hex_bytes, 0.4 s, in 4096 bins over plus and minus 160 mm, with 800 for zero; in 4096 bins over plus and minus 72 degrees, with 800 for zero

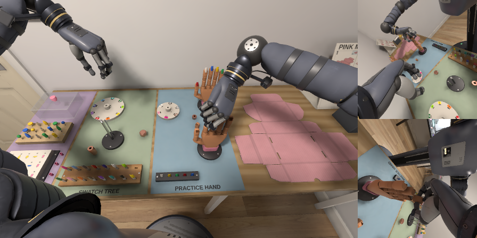R 78 356 299, -56 82 12, -13 6 -99, 5, tips 18 32 106, 18 61 107, 7 44 67, -10 42 59, -22 40 54. L -262 272 425, 0 100 0, -97 0 24, 28, tips 15 -25 125, 24 -68 125, 7 -69 125, -10 -40 66, -21 -39 60. Base. Head 19 50. Camera 548, 0 77 64, 100 0 0

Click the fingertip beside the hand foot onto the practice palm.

8108017F2800800800F8F800800800800800800800800800800800800800800800800800800800800800B4D800800800800800800800800800800800800800800800800800800800800
